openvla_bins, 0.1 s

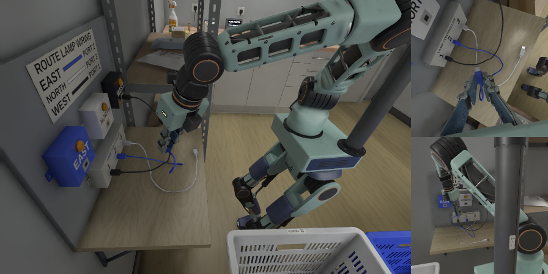R -106 21 564, -36 56 74, 71 -35 61, 15. Base. Camera 1426, 7 -78 -62

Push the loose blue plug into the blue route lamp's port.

122 130 118 129 113 115 0 128 128 128
